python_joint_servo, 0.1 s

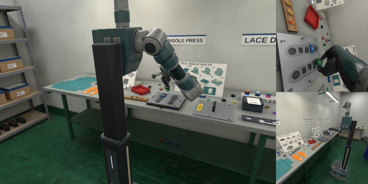R joints 24 30 -44 110 16 -70 2, 529 -70 146, 25 -28 -93, 75 66 0, 10, tips 15 29 124, 15 63 125, 7 45 62, -10 43 56, -22 42 50. Torso joints 884. Base. Camera -705 -503 603, 81 47 -35, 48 -87 -4
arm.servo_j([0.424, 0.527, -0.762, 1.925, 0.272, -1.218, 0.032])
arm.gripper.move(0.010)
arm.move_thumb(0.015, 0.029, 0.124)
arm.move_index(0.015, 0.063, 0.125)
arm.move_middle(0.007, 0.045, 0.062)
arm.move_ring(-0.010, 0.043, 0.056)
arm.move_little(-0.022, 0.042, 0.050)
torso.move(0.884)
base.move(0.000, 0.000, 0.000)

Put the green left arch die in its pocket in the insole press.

arm.servo_j([0.425, 0.528, -0.761, 1.923, 0.275, -1.217, 0.031])
arm.gripper.move(0.000)
arm.move_thumb(0.016, 0.046, 0.119)
arm.move_index(0.018, 0.047, 0.120)
arm.move_little(-0.021, 0.042, 0.050)
base.move(-0.017, 0.025, 0.000)
